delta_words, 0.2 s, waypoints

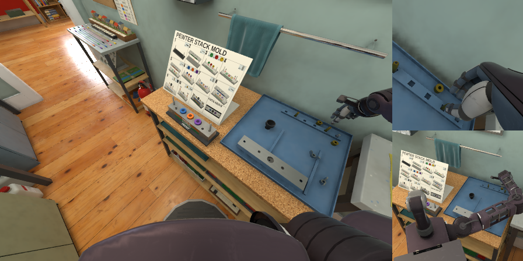R 571 416 346, 0 100 0, 67 0 75, 17, tips 12 25 105, 20 54 106, 5 54 105, -9 34 55, -18 33 50. Base. Camera 509, 0 82 57, 100 0 0

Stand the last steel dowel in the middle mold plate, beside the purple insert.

R right 39 down 25 near 25 cw 1 open 1t500501500i500500500m501501501r500500500l500500500 B500500500
